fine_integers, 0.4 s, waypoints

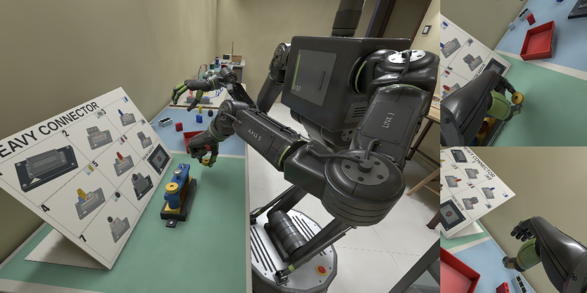R 472 -262 164, 59 -4 -81, 81 13 58, 51, tips 15 14 124, 21 80 126, 4 80 125, -12 81 122, -27 83 110. L 440 9 56, 0 0 -100, -63 77 0, 12, tips 16 -29 124, 16 -65 125, 7 -46 62, -10 -43 56, -22 -41 51. Base. Camera 552 530 427, -26 -82 -51, -96 28 2
47196,-26154,16386,17201,19413,5109,5140,1497,1366,12445,2098,7994,12560,404,8019,12490,-1242,8090,12172,-2748,8298,10963,44045,899,5602,-10550,29556,-39,1164,1599,-2879,12393,1594,-6532,12526,676,-4553,6202,-983,-4259,5601,-2158,-4140,5073,0,0,0

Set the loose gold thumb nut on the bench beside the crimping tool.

47178,-26125,16409,17211,19422,5103,5205,1508,1336,12447,2094,8014,12561,403,8101,12536,-1245,8055,12169,-2752,8294,10963,43771,694,1878,-9843,29777,-172,0,1645,-3970,12146,1673,-5370,12227,677,-4556,6196,-996,-4284,5592,-2112,-4119,5086,-3,3,-1
